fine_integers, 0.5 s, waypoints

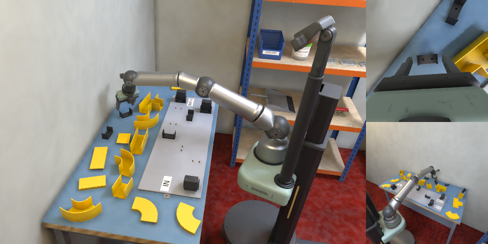R 815 138 66, 38 -18 -91, -42 -91 0, 78. Base. Camera -139 1255 980, 39 -72 -58, -87 -49 3
81495,13783,6589,29122,-6383,6376,7808,0,0,0

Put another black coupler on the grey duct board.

81461,13848,2487,29108,-6399,6563,7808,-17,-4,2
